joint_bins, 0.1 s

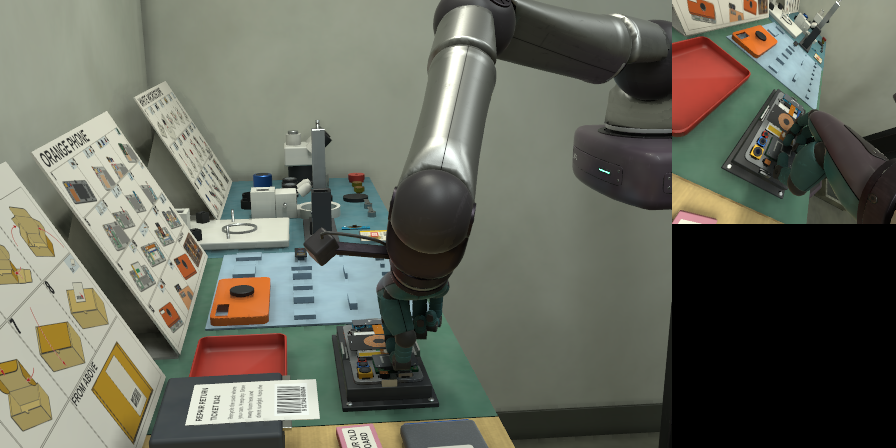R joints -28 80 46 56 114 -99 -18, 484 340 30, 0 -3 -100, 2 -100 3, 3, tips 17 33 106, 18 61 107, 6 43 74, -10 40 66, -21 39 60. Torso joints 720. Base. Camera 589 1148 406, -5 -97 -25, -100 6 -2

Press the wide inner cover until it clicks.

128 129 128 128 128 129 128 10 128 128 128 128 128 128 128 128 128 128 128 128 128 128 128 128 128 128 128
